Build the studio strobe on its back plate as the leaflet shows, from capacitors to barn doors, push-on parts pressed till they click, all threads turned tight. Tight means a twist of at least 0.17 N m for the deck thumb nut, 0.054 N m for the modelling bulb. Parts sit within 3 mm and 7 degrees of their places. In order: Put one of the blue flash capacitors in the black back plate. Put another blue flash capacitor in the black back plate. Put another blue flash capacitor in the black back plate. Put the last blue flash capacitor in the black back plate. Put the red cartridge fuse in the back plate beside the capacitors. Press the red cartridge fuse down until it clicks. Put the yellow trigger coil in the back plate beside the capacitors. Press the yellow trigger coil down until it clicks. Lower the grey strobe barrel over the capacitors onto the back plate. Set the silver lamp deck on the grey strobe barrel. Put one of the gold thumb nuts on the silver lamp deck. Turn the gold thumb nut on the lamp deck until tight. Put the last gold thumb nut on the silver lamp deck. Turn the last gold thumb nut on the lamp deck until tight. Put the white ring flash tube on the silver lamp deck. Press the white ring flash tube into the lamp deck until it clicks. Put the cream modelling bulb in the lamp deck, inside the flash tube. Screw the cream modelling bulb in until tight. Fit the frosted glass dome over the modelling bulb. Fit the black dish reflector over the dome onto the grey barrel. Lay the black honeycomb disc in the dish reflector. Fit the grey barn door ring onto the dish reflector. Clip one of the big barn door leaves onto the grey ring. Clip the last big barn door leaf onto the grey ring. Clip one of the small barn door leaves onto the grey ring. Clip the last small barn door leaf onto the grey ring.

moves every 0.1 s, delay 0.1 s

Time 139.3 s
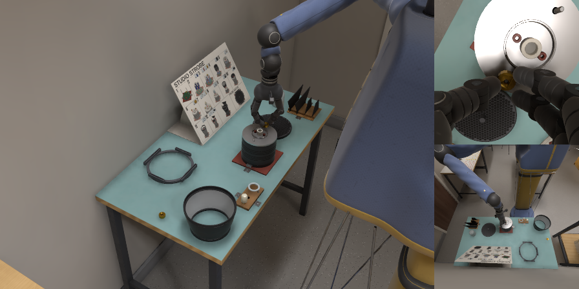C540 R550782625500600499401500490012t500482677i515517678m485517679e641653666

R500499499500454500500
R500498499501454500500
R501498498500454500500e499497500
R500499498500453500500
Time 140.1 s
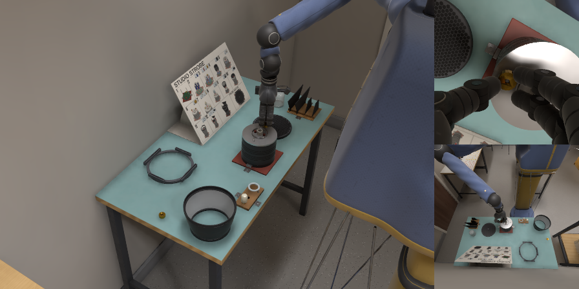C540 R550782625500600500496500400012t500482677i515517678m485517679e638650667

R500499498500454501500
R499498499500454501500e499496500
R501499499500454500500
R500498498500453500500e497496500
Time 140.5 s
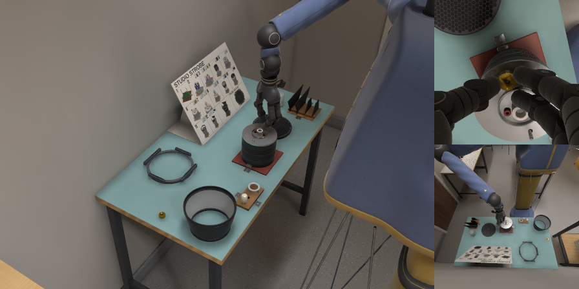C540 R550782625500600500556500417012t500482677i515517678m485517679e638648667

R500498498500454500500
R500499498500454500500e499494501
R500499498500454501500
R500498499500454501500
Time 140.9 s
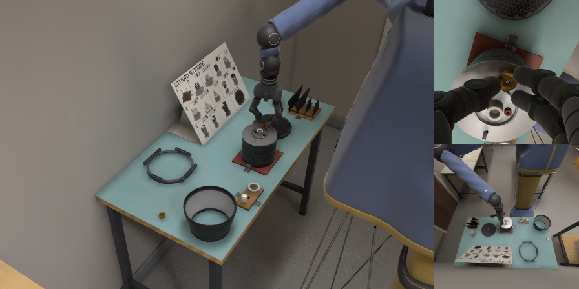C540 R550782625501600500597499475012t500482677i515517678m485517679e636646667

R501498499501453500500e498497500
R500499498501454500500
R500499498500454500500e498496500
R501498499500454500500
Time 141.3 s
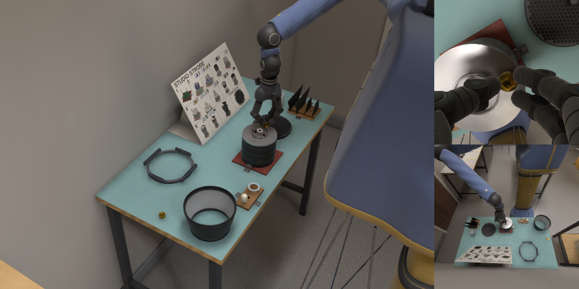C540 R550782625500600501585500552012t500482677i515517678m485517679e635644667

R501498499500453500500e501494501
R501499498500453500500
R500499498500454500500
R501499499500454500500e498494500
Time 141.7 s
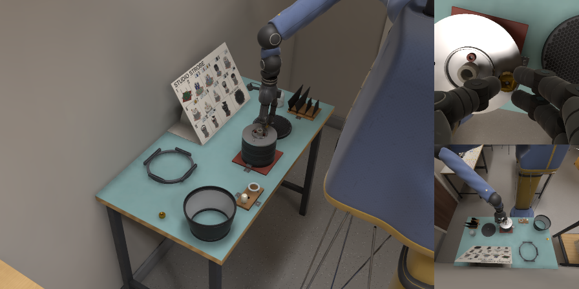C540 R550782625500600500529500596012t500482677i515517678m485517679e634642667

R500498499500462500500
R500498498500481500500
hold
hold
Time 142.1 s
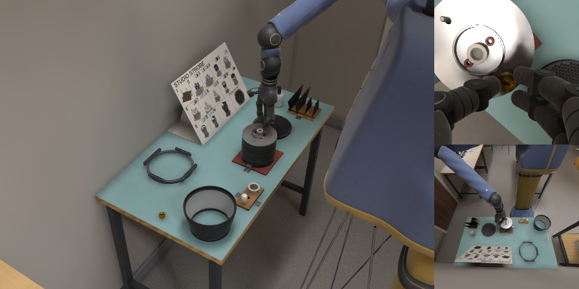C540 R550782625500600500478500598012t500482677i515517678m485517679e633640667

Rt500504500i500496500m500496500
Rt500506500i500495500m500494500
Ri500495500
Rt500506500i500494500m500494500
Rt500506500i500494500m500498500
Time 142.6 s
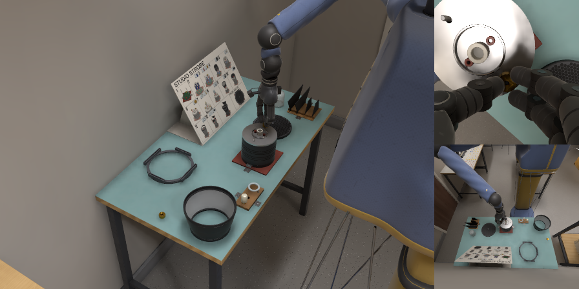C540 R550782625500600500478500597004t500486677i515513678m485512679e633640667

R500501499t500502499i500499500m500497499
R500504499500502500500t500505497i500497498m500494497
R500504499500518500500t500509495i500494496m500491496
R500503499500536500500t500510495i500492496m500489495
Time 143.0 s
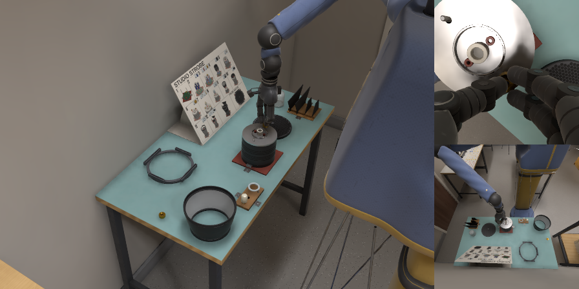C540 R550782625500600500479500598000t500490676i515510679m485512679e633640667

R501503499500545500500e505507500
R501503499500547500500
R500503498500547500500
R500503498500546500500e504506500
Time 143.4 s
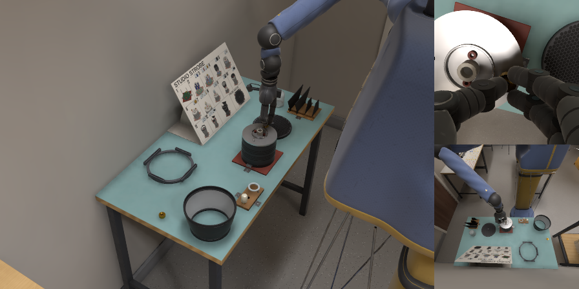C540 R550783625500600500539500592000t500490676i515510678m485512679e634642667

R500503498500547500500
R500503498500547500500
R501503498500547500500
R501503498500547500500e502506499
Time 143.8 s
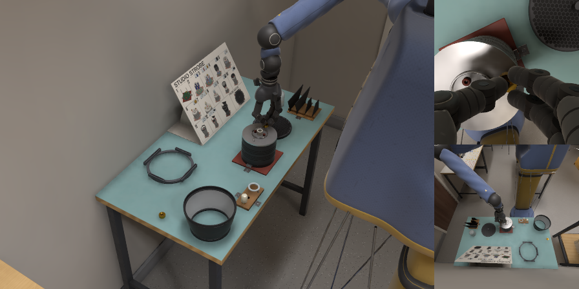C540 R550783625500600500590500544000t500490676i515511678m485512679e636645667

R500503498500546500500
R500503498500546500500
R500502498500547500500
R500502498500547500500e502506499
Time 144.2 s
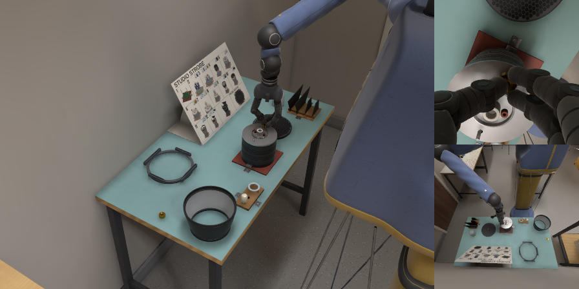C540 R550783625500600500597500475000t500490676i515511678m485512679e637647667

R500502498500546500500
R500502498500546500500
R500502498500547500500e503507499
R500503498500547500500
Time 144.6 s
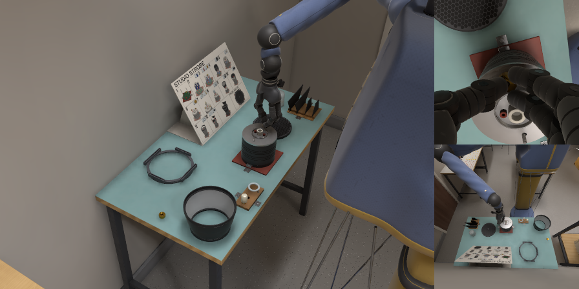C540 R550783625500600500557500418000t500490676i515511678m485512679e638649667

R499502498500547500500
R499502498500547500500e503504500
R499502498500547500500
R499502499500546500500
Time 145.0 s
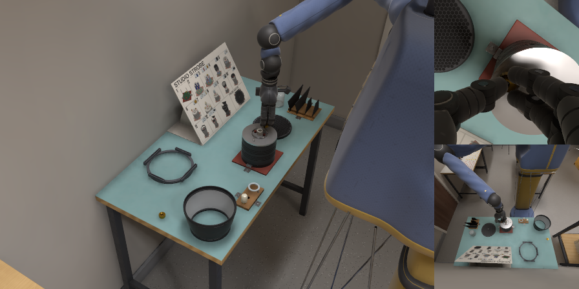C540 R550783625500600500489500401000t500490676i515511678m485512679e639651667

R499502499500546500500
R499502499500547501500e504504499
R500502499501547501500
R500502499500547500500
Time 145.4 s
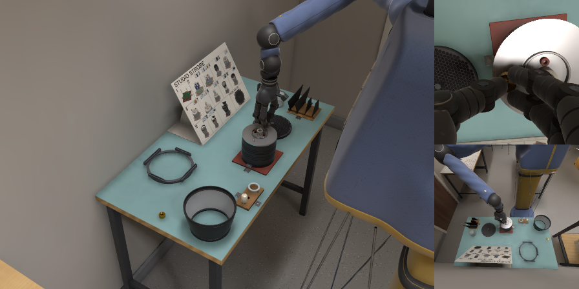C540 R550783625501600500427500431000t500490676i515510678m485512679e639653666

R500502499500547500500
R500502499500547501500e506504499
R500502499500546501500
R500502499501547500500
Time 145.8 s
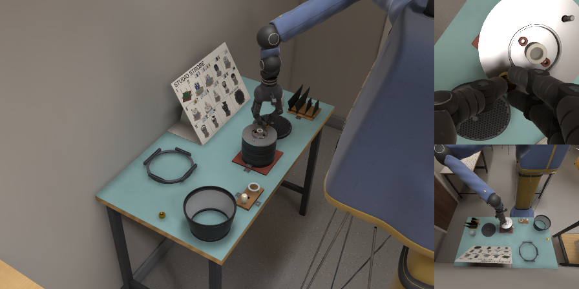C540 R550783625501600500401501487000t500489676i515510678m485511679e641654666

R500502499501547500500
R500502499500546501500e505504499
R501502499500547501500
R501502499500540500500
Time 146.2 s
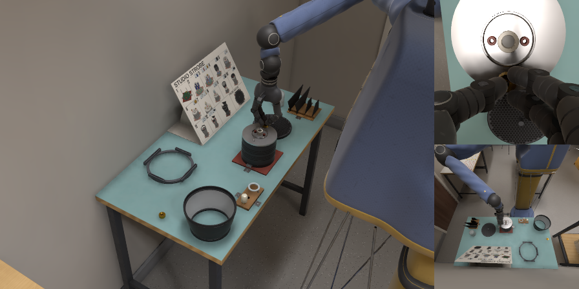C540 R550783625500600499421501561000t500489676i515510678m485511679e641656666

R500502499501521500500
R501502499501506500500
hold
hold
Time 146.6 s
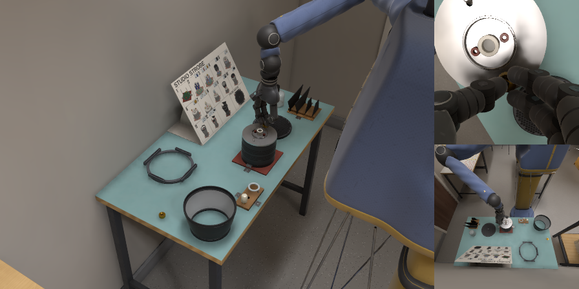C540 R550783625500600499448501586000t500489676i515510678m485511679e642657666

R501499499t500510496i500493497m500490496
R501496499500497500500t500504498i500497498m500495497
R501496499500480500500t500496500i500503500m500502499
R501496499501462501500t500493500i500506500m500505499e500495500
R501497498501454501500t500492501i500507501m500507501e499492501
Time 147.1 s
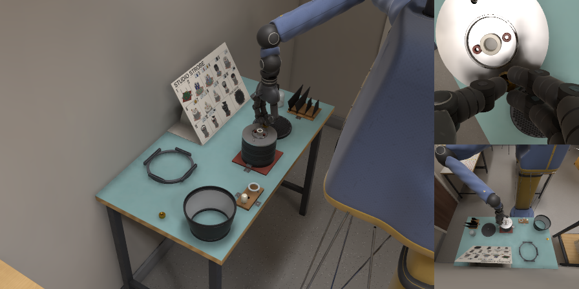C540 R550783625500600499438501578000t500489676i515510678m485511678e642657666

R500498498500453500500t500495501m500505501
R500499499500453500500i500502500
R500499500500453500500
R500499499500453500500e499495501
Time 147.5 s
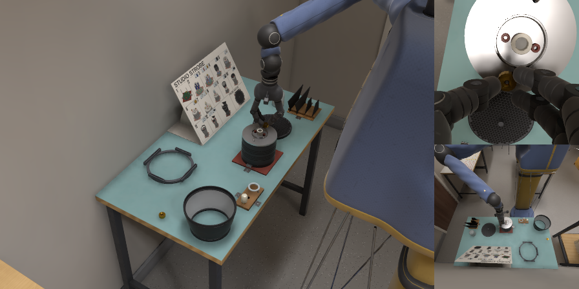C540 R550782625500600500402500518013t500482677i515517678m485517678e642655666

R500499499500453500500
R500498498500453500500
R500498498500454500500e498497500
R500499499500453500500
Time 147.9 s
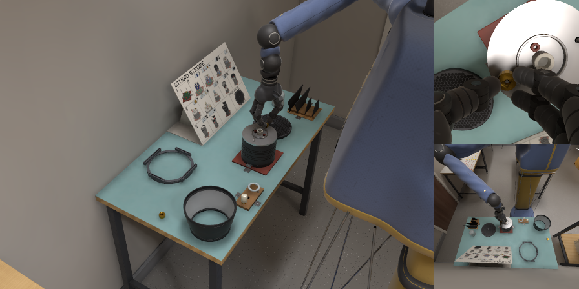C540 R550782625500600500410500456013t500482677i515516678m485517678e641653666

R500499499500453500500
R501499498500453500500e499495501
R501498498500453500500
R500498499500453500500
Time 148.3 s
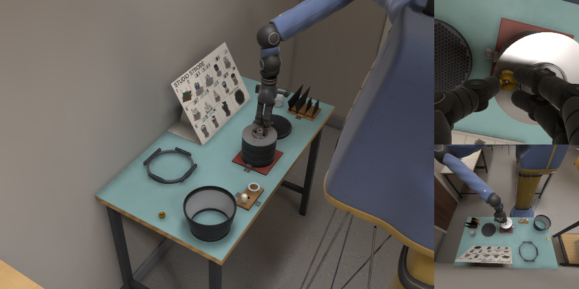C540 R550782625500600500471500404013t500482677i515516678m485517678e639651667

R500499499500454501500e500496500
R500499498500454501500
R500499498501453500500
R500498499501452500500e497497500
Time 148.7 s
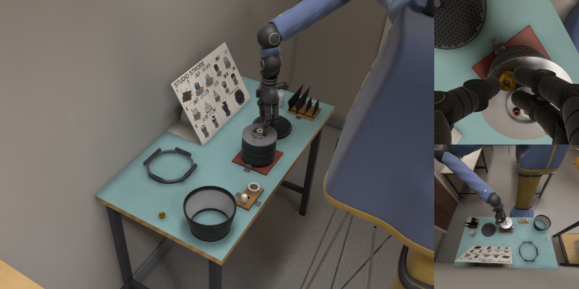C540 R550782625500600500542500409013t500482677i515516678m485517678e638649667

R500498499500452500500
R500499498500453500500e500495501
R501499498500453500500
R501498498500453500500
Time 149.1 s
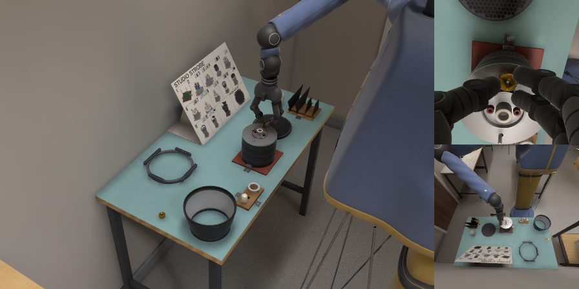C540 R550782625500600500592500461013t500482677i515516678m485517678e637648667

R500499498500453500500e500495501
R500499499500454500500
R500498499500453500500
R500498498500453500500e499493501
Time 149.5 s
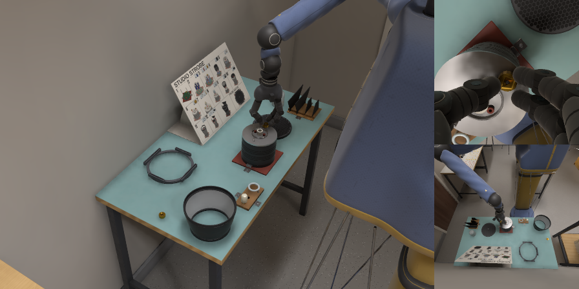C540 R550783625500600500597500523013t500482677i515516678m485517678e636646667

R501499498500454500500
R501499499500453500500
R501499499500452500500
R500498499500453500500e499494501
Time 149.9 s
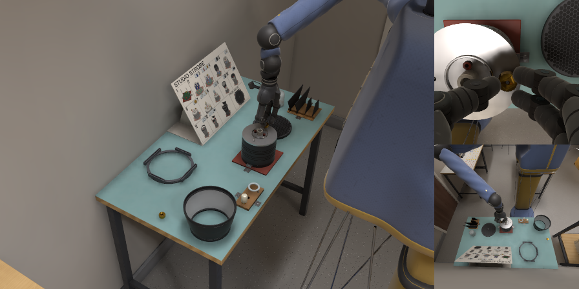C540 R550783625500600500550500587013t500482677i515516678m485517678e635643667

R500498498500455500500
R501498498500470500500
R500499498500489500500
R500499499500498500500
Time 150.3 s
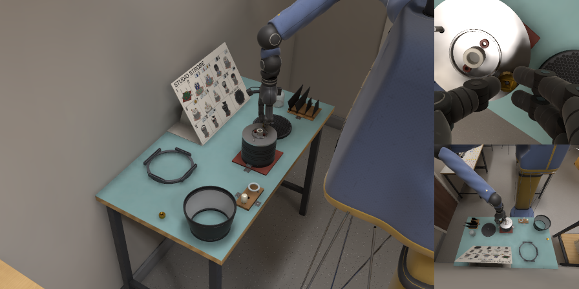C540 R550782625500600500490500599013t500482677i515516678m485517678e634641667

hold
Rt500503500i500498500m500497500
Rt500505500i500495500m500494500
Rt500505500
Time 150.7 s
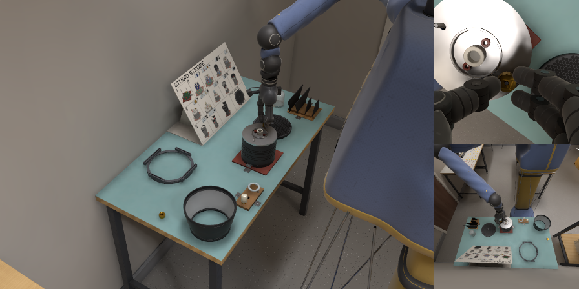C540 R550783625500600500488500599012t500482677i515516678m485517678e633641667

Rt500505500i500495500m500494500
Rt500505500i500495500m500494500
Rt500505500i500495500m500499499
Rt500501499i500499499m500497498
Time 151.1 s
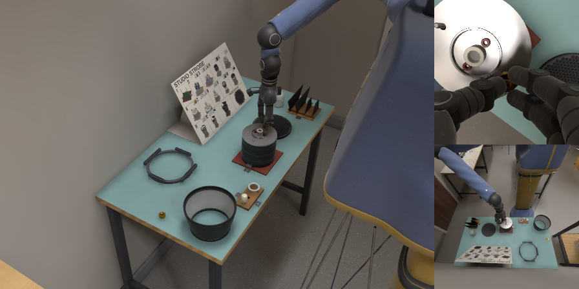C540 R550782625500600500488500599000t500489677i515510678m485511679e633641667

Rt500504497i500497498m500494497
Rt500508495i500494496m500491496
Rt500507497i500495498m500492497
hold
R501500498
R501503498500501500500
R501503498500516500500t500508497i500494498m500491497
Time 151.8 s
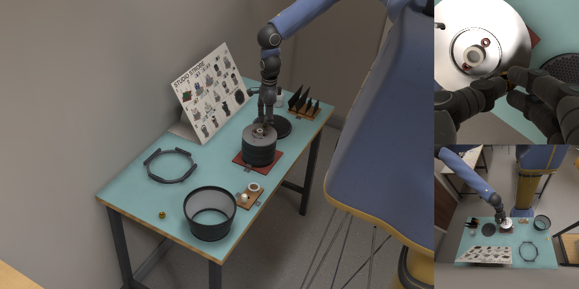C540 R550783625500600500488500599000t500489676i515510678m485511678e633641667

R501503498500535500500t500509496i500493497m500490496e504506500
R501503498500544500500t500510496i500492497
R500503498500547500500e504507500
R500503498500547500500
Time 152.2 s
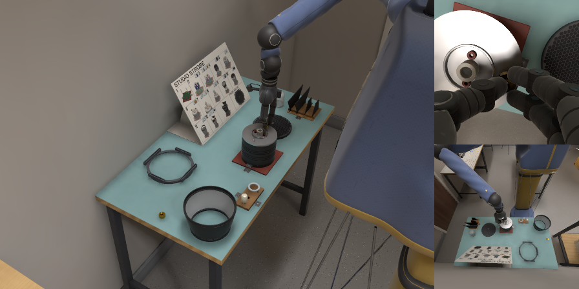C540 R550783625500600500540500592000t500489676i515510678m485511679e634643667

R500503498500547500500t500510495
R500503498500547500500e505507500
R500503498500547500500
R500503498500547500500e504505500
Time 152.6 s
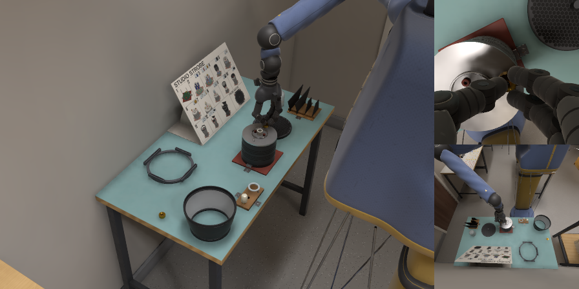C540 R550783625500600500586500551000t500490676i515510678m485511679e635645667

R500503498500547501500
R500503498500547500500
R500503498500547500500
R500503498500547500500e502507499
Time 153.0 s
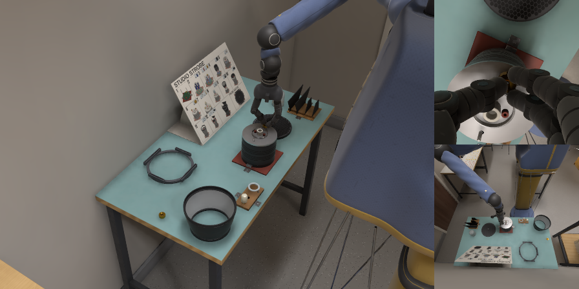C540 R550783625500600500596500473000t500490676i515511678m485511679e637647667

R500503498500548500500
R500503498500547500500
R500503498500547500500e504504500
R500503499500547500500
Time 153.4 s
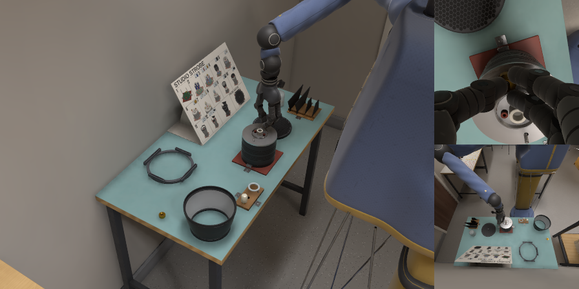C540 R550783625500600500554500416000t500490676i515511678m485511679e638650667

R500502499500547500500
R500502499501547500500
R500503499501548500500e502506499
R500503499500547500500
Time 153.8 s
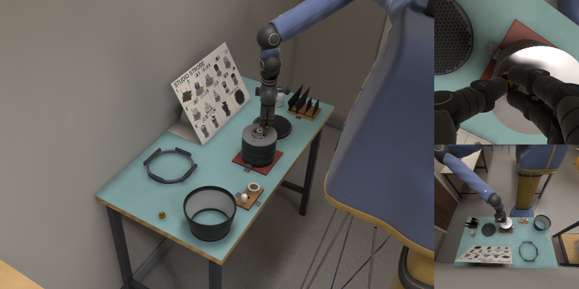C540 R550783625501600500486500401000t500489676i515510678m485511678e639652666

R500502499500547500500
R500502499501548500500e505505500
R500503499501547501500
R500502499500547500500
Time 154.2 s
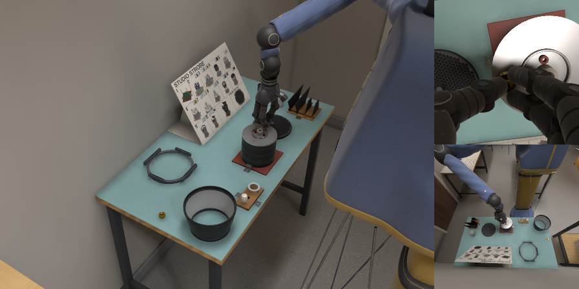C540 R550783625501600500430500429000t500489676i515510678m485511678e640653666

R500502500500548500500e503505499
R501502499501548500500
R501502499501547500500
R501502499500547500500e505505499
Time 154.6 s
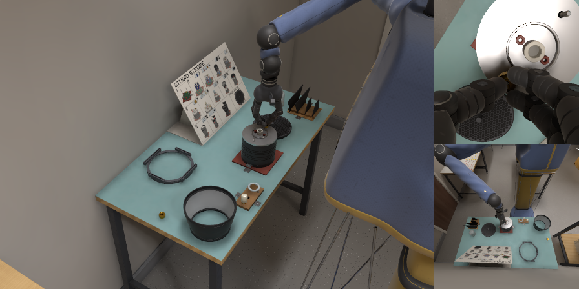C540 R550783625501600500400501493000t500489676i515510678m485511678e640655666

R501502499500547501500
R501502499501547501500
R501502499501547500500e502505499
R501502499500535500500
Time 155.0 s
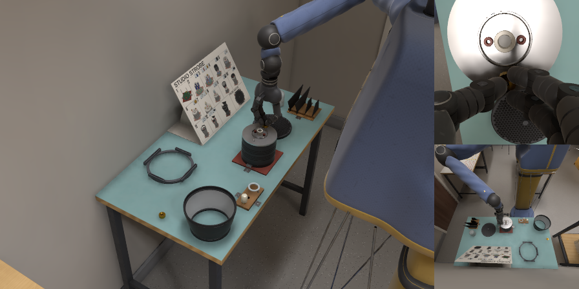C540 R550783625500600500426500567000t500489676i515510678m485511678e642657666

R501502499500515500500
hold
hold
R501499499t500510496
R501497499500497500500t500505497i500496497m500494497
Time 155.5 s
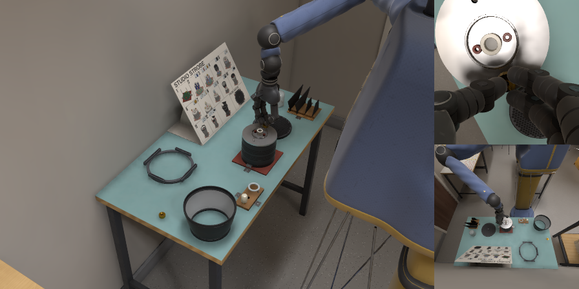C540 R550783625500600499442500582000t500489676i515510678m485511678e643658666

R501496499500480500500t500498500i500502499m500501499
R501496499501462500500t500493501i500506500m500506500e500495501
R501496498501454500500t500493501i500507501m500507500e498494501
R500498498500453500500e499495501
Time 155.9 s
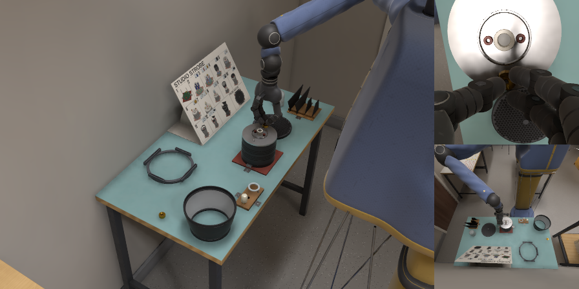C540 R550782625500600500416500554005t500486676i515513677m485513678e642657666

R500499499500453500500i500502500m500502500
R500500499500453500500
R500499499500453500500e498498500
R500498499500453500500
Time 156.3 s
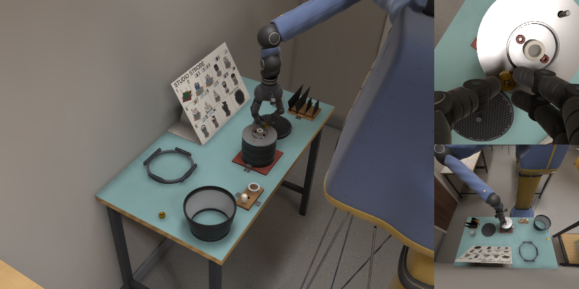C540 R550783625500600499401500484012t500482677i515516678m485517678e642655666

R500498498500453500500e499495501
R501499498500453500500
R501499499500453500500
R500499499500453500500e499496501
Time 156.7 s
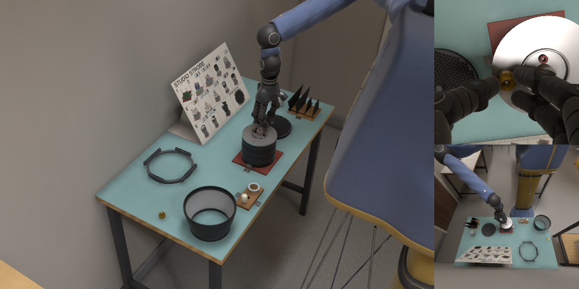C540 R550782625500600499438500422012t500482677i515516678m485517678e640653666

R500499499500453500500
R500498498500453500500
R500499498500453500500e499495501
R500499499500453501500
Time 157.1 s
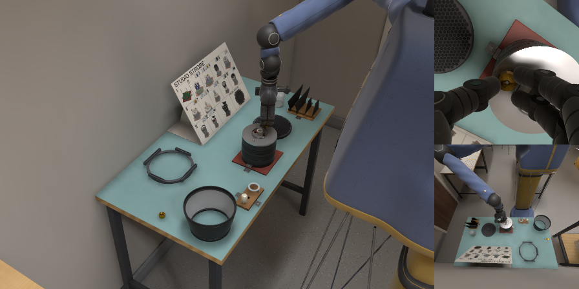C540 R550783625501600500496500400012t500482677i515516678m485516678e639652667

R500498499500453501500
R501499498501454500500e500496501
R500499498501453500500
R499498498500453500500
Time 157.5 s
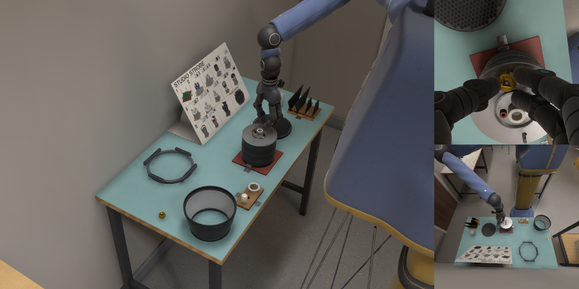C540 R550783625500600500570500429012t500482677i515516678m485516678e638650667

R500498499500454500500e500493501
R501499499500454500500
R500499498500453500500
R500499498500452500500
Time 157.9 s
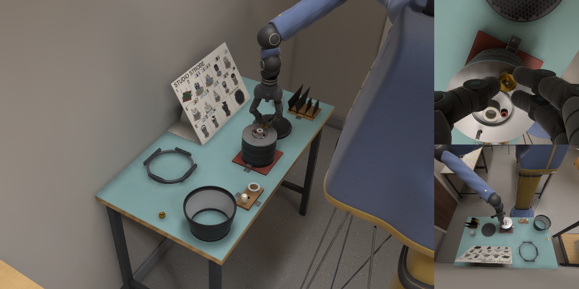C540 R550783625500600500600500493012t500482677i515516678m485516678e637647667

R500498498500452500500e499494501
R500498498500453500500
R500498499500453500500
R501499499500454500500e501495501
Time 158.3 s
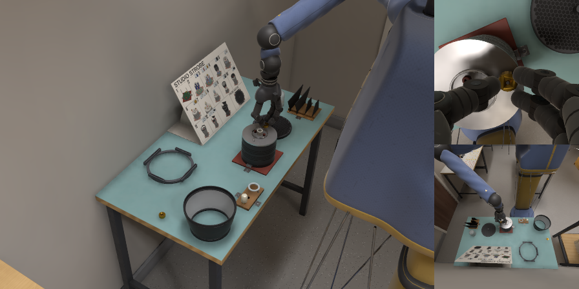C540 R550783625500600500578500562012t500482677i515516678m485516678e636645667

R502499498500454500500
R500498498500453500500
R500498499500453500500e499493501
R501499499500454500500
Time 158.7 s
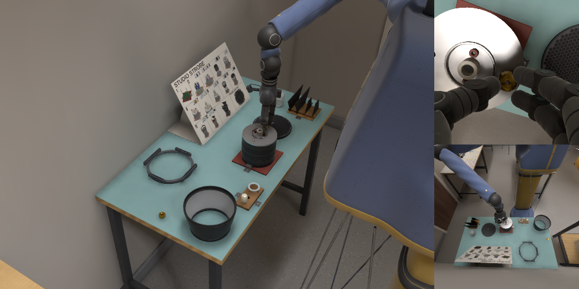C540 R550783625500600500517500599012t500482677i515516678m485516678e635643667

R501499499500470500500
R500499498500488500500
hold
R500498499
